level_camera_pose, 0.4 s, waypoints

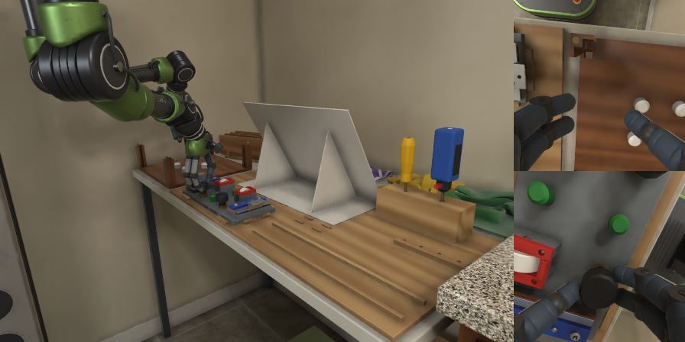R -172 306 953, 0 100 0, -49 0 -87, 26, tips 0 -24 145, 12 20 147, -12 19 146. L -275 200 1167, 0 100 0, -58 0 82, 44, tips 0 31 146, 12 -30 146, -12 -30 147. Base. Camera 366, -1 28 96, 100 5 0
R457576488500600500451500413026t500500500i500500500m500500500 L431550542500600500442500582044t500500500i500500500m500500500 B500500500

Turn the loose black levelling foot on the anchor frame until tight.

R457576488499600500409499459011t500510497i500490497m500491497 Lt500501500
